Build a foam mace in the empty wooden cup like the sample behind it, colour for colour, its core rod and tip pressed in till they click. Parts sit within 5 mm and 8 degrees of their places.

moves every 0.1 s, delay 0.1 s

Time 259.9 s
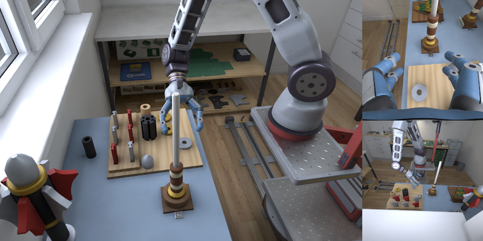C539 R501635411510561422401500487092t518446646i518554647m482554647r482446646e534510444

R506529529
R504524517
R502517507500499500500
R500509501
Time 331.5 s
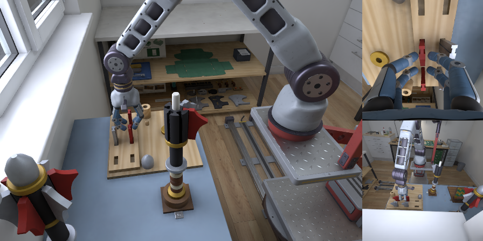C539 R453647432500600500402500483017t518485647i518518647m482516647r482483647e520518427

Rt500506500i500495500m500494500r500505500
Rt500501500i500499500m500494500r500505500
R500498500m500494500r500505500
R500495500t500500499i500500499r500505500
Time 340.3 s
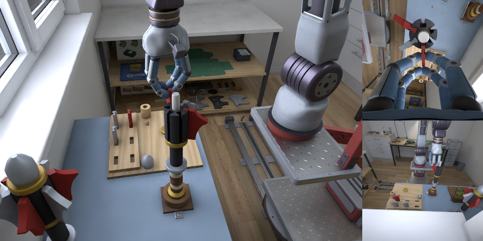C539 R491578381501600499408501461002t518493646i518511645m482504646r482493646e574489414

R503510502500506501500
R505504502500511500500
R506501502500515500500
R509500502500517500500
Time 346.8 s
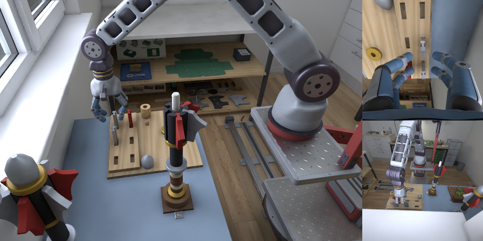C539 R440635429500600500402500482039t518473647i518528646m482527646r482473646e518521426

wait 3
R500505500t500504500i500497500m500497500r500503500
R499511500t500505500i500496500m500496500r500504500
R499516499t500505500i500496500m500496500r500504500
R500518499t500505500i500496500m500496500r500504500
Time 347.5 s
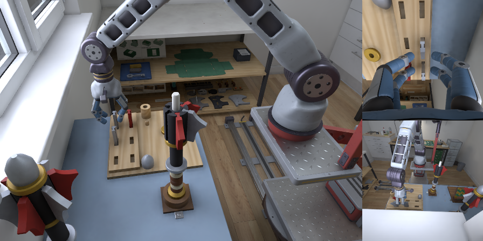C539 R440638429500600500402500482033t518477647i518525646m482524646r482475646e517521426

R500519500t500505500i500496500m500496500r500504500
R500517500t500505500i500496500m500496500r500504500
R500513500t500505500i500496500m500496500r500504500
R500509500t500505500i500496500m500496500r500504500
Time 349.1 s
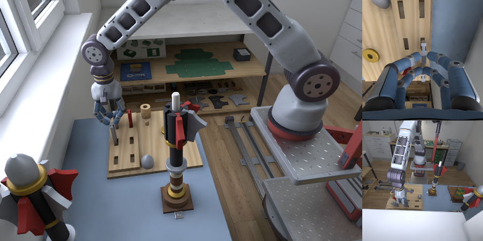C539 R440639429500600500402500482012t518489646i518517646m482507647r482493647e517522426

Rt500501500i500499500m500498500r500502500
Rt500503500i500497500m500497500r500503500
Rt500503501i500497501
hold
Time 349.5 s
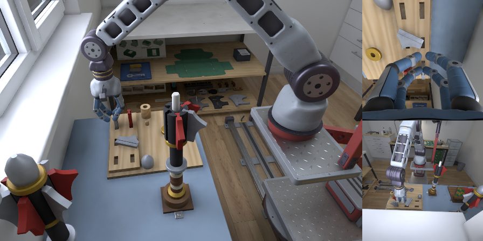C539 R440635429500600500402500482006t518492646i518513646m482507647r482493647e518521426

Rt500496500i500498500m500504499r500496499
R500498500t500492500i500503500m500508499r500492499
R500496500t500489500i500507500m500511499r500489499
R500493500t500489500i500510500m500512500r500488500
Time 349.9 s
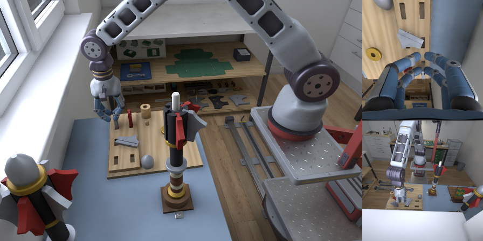C539 R440635429500600500402500482006t518490646i518511646m482509646r482491647e518521426

R500491500t500489500i500512500m500512500r500488500
R500491500t500489500i500512500m500512500r500488500
R500493500t500489500i500512500m500512500r500488500
Rt500489500i500512500m500512500r500488500
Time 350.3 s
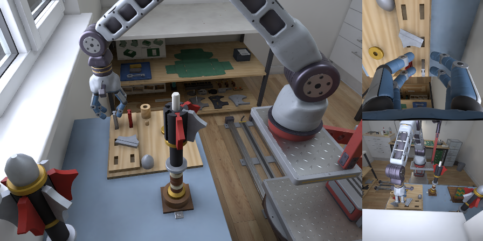C539 R440632429500600500402500482036t518474647i518526647m482525646r482474646e520519426

Rt500490500i500511500m500511500r500489500
Rr500493500
hold
hold
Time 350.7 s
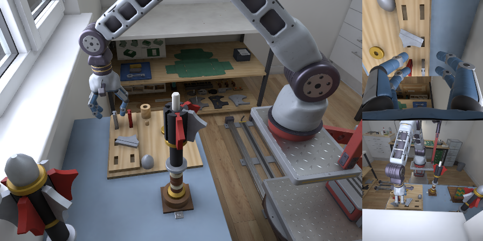C539 R440631429500600500402500482058t518463647i518537647m482537646r482463646e520519426

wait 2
R499498505t500502500i500498500m500498500r500502500
R498496512t500506500i500494500m500494500r500506500
R495499525t500505500i500491500m500491500r500505500
R494503536t500505500i500495500m500495500r500505500
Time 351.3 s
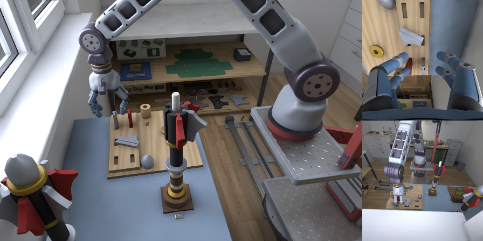C539 R439630432500600500402500482056t518465647i518536647m482536646r482464646e520519427

R493507541t500505500i500495500m500495500r500505500
R494508539t500505500i500496500m500496500r500505500
R496511529t500503499i500496499
R497509516t500507499i500489498m500490498r500510498
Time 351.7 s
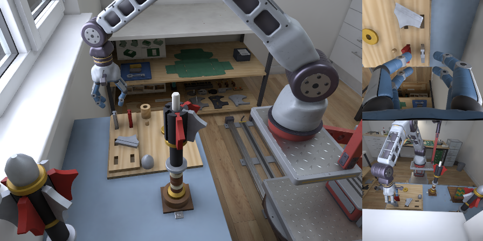C539 R437632447501600499402501482042t518471647i518529647m482529646r482470647e517523435

R498505506t500501500i500499500m500499500r500501500
R500502502t500499501i500502501
Rm500504501
hold
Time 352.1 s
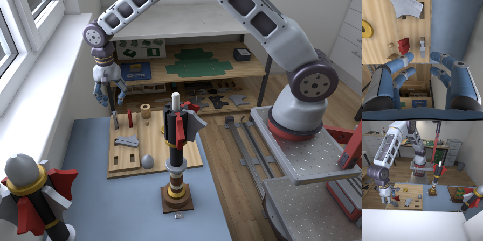C539 R436635452501600500402500482035t518474646i518525646m482525646r482474646e516525437

hold
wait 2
R499508500t500504500i500496500m500497500r500503500
R499516500t500506500i500495500m500495500r500505500
R500523500t500506500i500495500
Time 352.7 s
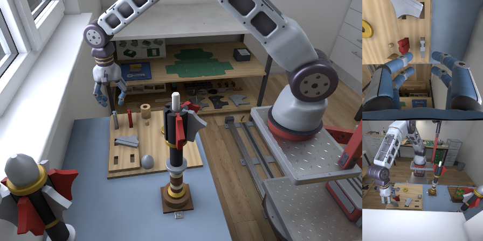C539 R436636452500600500402500482037t518474647i518527647m482527646r482473646e515525437

R500523500t500506500i500495500m500495500r500505500
R500521500t500506500i500495500m500495500r500505500
R500514500t500506500i500495500m500495500r500505500
R500507500t500506500i500495500m500495500r500505500
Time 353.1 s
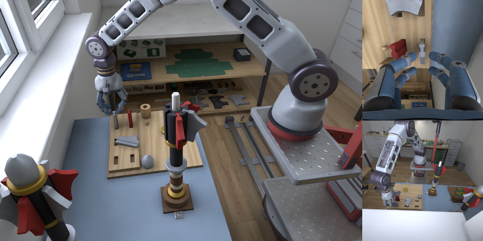C539 R436644452501600500402501482024t518481647i518521647m482521646r482479646e512529438

Rt500506500i500495500m500495500r500505500
R500500500t500506500i500495500m500495500r500505500
Rt500506500i500495500m500495500r500505500
Rt500501499i500499499m500495500r500505500
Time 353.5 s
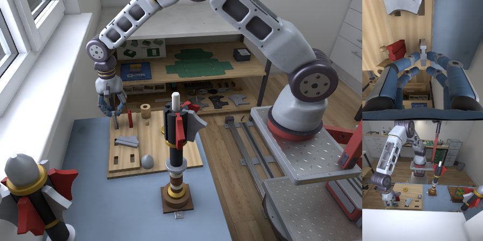C539 R436647452501600500402500482010t518489647i518515647m482515647r482485646e511530438

R500498500t500500499m500495500r500505500
R500495500i500499499m500495500r500505500
R500485500m500495500r500505500
R500477500m500495500r500505500
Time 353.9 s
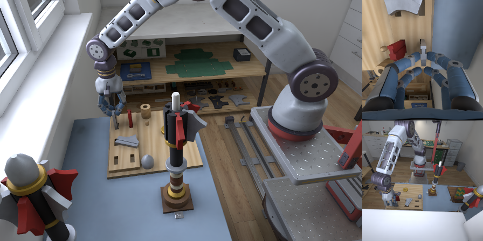C539 R436646452500600500402500482010t518489647i518515647m482509647r482491647e512530438

R500474500t500505498i500494498m500495497r500505497
R500479500t500509496i500487495m500489494r500511494
R500488500t500513494i500481492m500484491r500516491
hold
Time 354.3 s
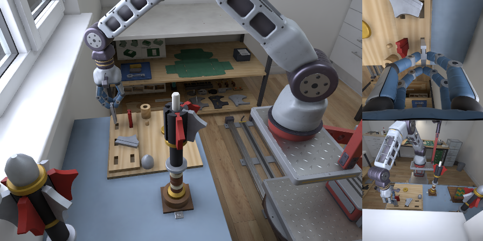C539 R436637452500600500402500482007t518491646i518514646m482506646r482494646e515525437

R500499500
Ri500484493
R500499500
R500495499
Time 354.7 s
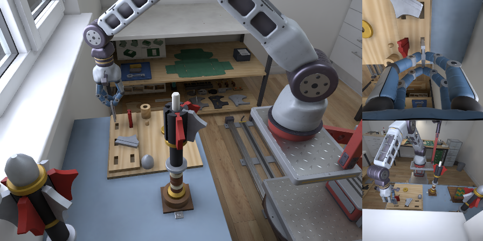C539 R436635452500600500402500482003t518492646i518511646m482505645r482495645e516525437

R502487498
R506475493
R512467487
R519460480
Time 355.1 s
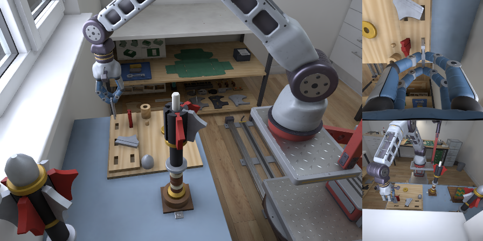C539 R437630450500600500402500483002t518493645i518511645m482505645r482495645e518522436

R524459474500500500500
R527459470
R528462469
R529463468499501500500
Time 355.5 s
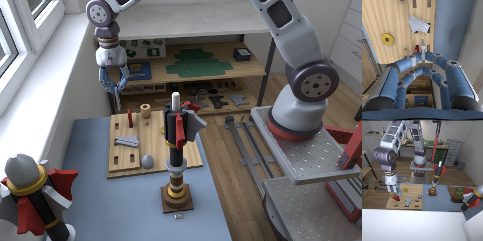C539 R445615442500600500402500483002t518493645i518511645m482505645r482495645e531509430

R530464468
R530464468
R529465467
R530465466
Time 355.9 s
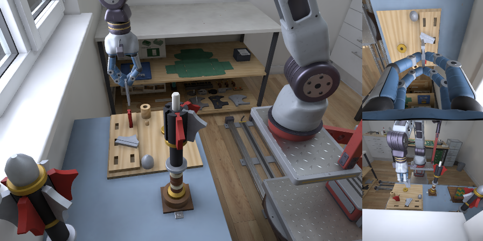C539 R459598427499600499401499483002t518493645i518511645m482505645r482495645e546499424

R530466466
R530466467499501500500
R530466467
R531466466
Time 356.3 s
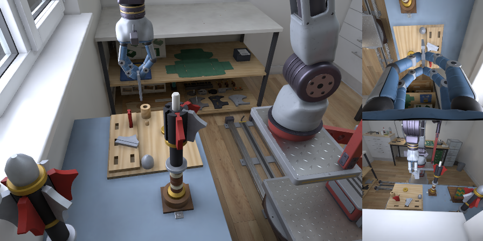C539 R470585414499600499401499484002t518493645i518511645m482505645r482495645e562493420

R531467465
R531468465
R530470464
R527476465499501500500
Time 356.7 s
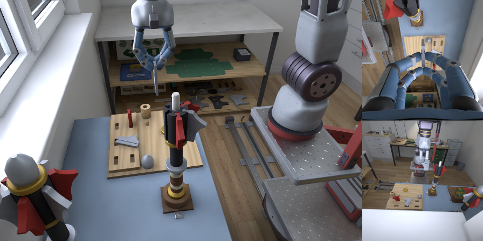C539 R484569397499600499401498484002t518493645i518511645m482505645r482495645e576489418

R523483467
R516493475
R509500484
R503502493
